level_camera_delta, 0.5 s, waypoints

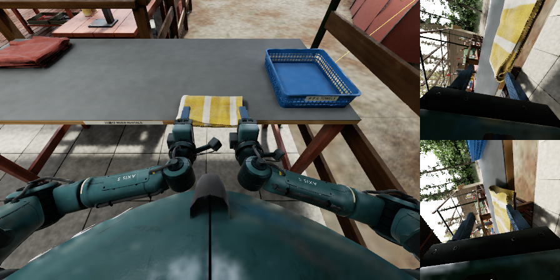R 99 390 381, 1 20 98, 2 98 -20, 70. L -69 389 379, -1 20 98, 2 98 -20, 70. Base. Head 0 52. Camera 1242, 0 79 62, 100 0 0

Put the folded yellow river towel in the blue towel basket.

R506553501519500500500 L499550503519501510500
